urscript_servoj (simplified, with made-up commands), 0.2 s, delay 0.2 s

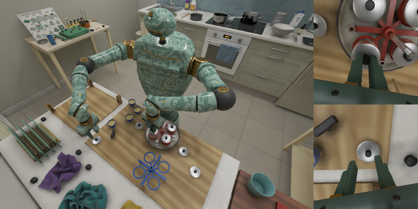R joints 102 23 -105 66 -110 95 -81, 603 -165 79, 0 0 -100, 100 8 0, 32. L joints 113 33 -110 113 122 -88 96, 438 124 102, 1 0 -100, 13 99 0, 12. Torso joints 297. Base. Camera 808 335 773, -60 -31 -74, -46 89 0
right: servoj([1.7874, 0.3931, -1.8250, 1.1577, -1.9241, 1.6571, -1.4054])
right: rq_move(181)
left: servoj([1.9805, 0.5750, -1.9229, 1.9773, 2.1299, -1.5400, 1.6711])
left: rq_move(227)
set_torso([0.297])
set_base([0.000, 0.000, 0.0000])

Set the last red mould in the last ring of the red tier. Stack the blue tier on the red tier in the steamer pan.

left: servoj([1.9356, 0.5684, -1.9360, 1.9698, 2.0726, -1.5111, 1.6703])
left: rq_move(181)
